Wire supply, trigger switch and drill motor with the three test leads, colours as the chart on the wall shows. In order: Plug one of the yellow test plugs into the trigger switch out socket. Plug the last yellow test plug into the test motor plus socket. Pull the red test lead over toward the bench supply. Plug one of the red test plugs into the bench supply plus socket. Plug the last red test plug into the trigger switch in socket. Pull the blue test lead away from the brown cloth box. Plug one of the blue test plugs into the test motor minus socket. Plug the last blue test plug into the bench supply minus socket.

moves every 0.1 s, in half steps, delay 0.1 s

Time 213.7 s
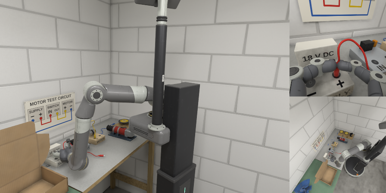C513 R373658532437518576577502564000t500486657i530626655m500509660r470624657e440550483

hold
hold
R500500500t500494501i500498502m500510501r500502498
Rt500493501m500512500
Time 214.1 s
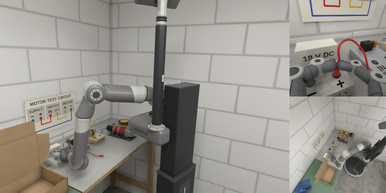C513 R373658532437517576577502564004t500484657i530626656m500511660r470624658e440550483

R500502500t500492501m500513500
R502502498t500495500m500508500r500502498
R511500487t500499500m500501500
R522496476t500501500m500497500
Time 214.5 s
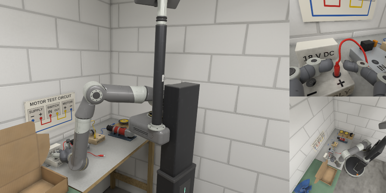C513 R374658531437517576577502564019t500479658i530624657m500521660r470624658e440550482

R529490466r500502498
R533486461
R533484461t500501500
R529484466
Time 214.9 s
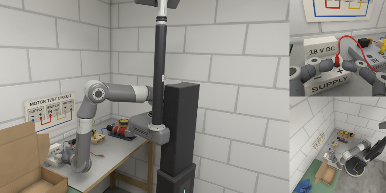C513 R382655522437517575577502564015t500480658i530624657m500518660r470623658e444546476

R522486474e509488489
R513490485
R506496494
hold
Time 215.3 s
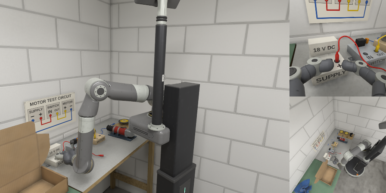C513 R384653519437517576577502564015t500480658i530624657m500518660r470623658e445544475

hold
hold
R499464516495496486500t500496500m500504500
R498430530490492473500
R503426536483490467500
